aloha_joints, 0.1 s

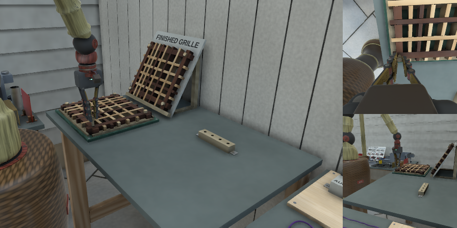R joints -55 6 39 104 -1 30 -55, 295 380 940, 1 0 -100, 93 37 1, 15. Torso joints 274. Base. Camera 277 -703 1386, 28 88 -39, 96 -29 2
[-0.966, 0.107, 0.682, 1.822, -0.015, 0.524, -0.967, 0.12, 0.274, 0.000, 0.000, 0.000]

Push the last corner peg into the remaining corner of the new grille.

[-0.965, 0.115, 0.690, 1.821, -0.015, 0.509, -0.967, 0.00, 0.274, 0.000, 0.000, 0.000]
